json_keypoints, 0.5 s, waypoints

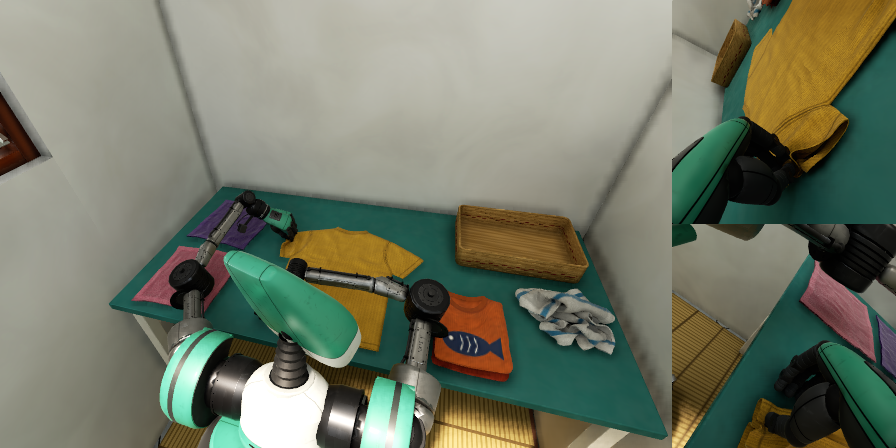R 375 182 822, 0 -4 -100, -2 100 -4, 25, tips 16 23 125, 21 62 125, 4 63 125, -13 62 122, -28 64 109. L 727 283 818, 29 -5 -96, -4 100 -7, 0, tips 20 -50 120, 22 -62 127, 4 -51 123, -12 -50 122, -27 -52 109. Base. Camera -134 -209 1651, 74 25 -62, 30 -95 -4
{"right": {"points": [375.0, 186.9, 941.6, 375.2, 159.6, 822.6, 374.5, 204.5, 820.7], "thumb": [15.6, 22.9, 124.8], "index": [20.8, 62.5, 125.2], "middle": [4.0, 63.2, 125.2], "ring": [-12.6, 62.4, 121.7], "little": [-27.6, 64.3, 109.3]}, "left": {"points": [692.4, 289.0, 932.8, 727.1, 292.7, 817.6, 727.8, 272.8, 818.9], "thumb": [20.0, -50.5, 119.7], "index": [22.0, -62.0, 127.2], "middle": [3.9, -51.3, 123.3], "ring": [-12.4, -50.5, 121.8], "little": [-27.4, -52.3, 109.4]}, "base": [0.0, 0.0, 0.000]}

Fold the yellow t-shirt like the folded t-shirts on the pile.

{"right": {"points": [375.6, 184.9, 941.5, 375.8, 147.5, 822.2, 374.2, 217.9, 820.8], "thumb": [15.6, 13.9, 123.9], "index": [20.7, 78.5, 125.2], "middle": [3.9, 79.4, 125.1], "ring": [-12.6, 80.2, 121.7], "little": [-27.3, 82.0, 109.3]}, "left": {"points": [693.8, 288.3, 931.7, 727.7, 293.1, 816.2, 728.4, 273.1, 817.3], "thumb": [21.2, -76.4, 102.8], "index": [18.8, -32.0, 114.2], "middle": [4.6, -44.8, 119.1], "ring": [-12.4, -49.7, 121.8], "little": [-27.4, -51.3, 109.4]}}
